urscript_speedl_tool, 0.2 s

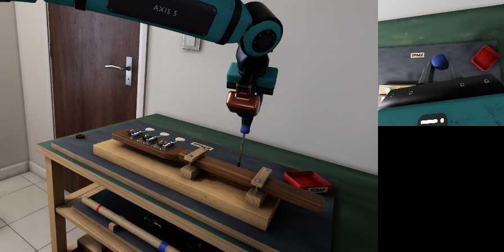R 178 129 651, 23 80 56, 93 0 -37, 33. Camera 335, 3 30 95, 99 -11 0

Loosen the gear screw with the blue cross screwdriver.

speedl(in_tool([-0.055, 0.002, -0.013, -0.15, 0.26, 0.15]), a=5)
rq_move(185)
